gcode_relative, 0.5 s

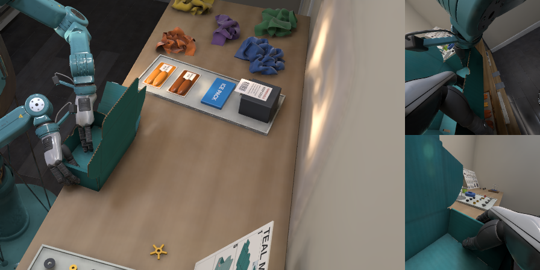R 445 -111 890, 59 -4 -81, 14 -98 16, 14, tips 16 35 127, 21 65 126, 4 62 125. L 402 56 880, -1 4 -100, -43 90 5, 96, tips 16 9 124, 21 -106 124, 4 -105 126. Base. Camera 905 -796 1883, -11 69 -72, 97 22 7

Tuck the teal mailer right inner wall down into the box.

T1 G91 G1 X2.5 Y-3.8 Z6.7 A10.5 B3.2 C2.1 S0.0
T1 M100 (thumb) 1.6 10.2 -3.1
T1 M100 (index) -0.6 -9.6 -2.4
T1 M100 (middle) 0.0 -3.9 0.0
T2 G91 G1 X0.0 Y0.0 Z0.0 A0.0 B0.0 C0.0 S83.8
T2 M100 (thumb) -0.2 2.4 -1.5
T2 M100 (middle) -0.2 -1.1 -0.2
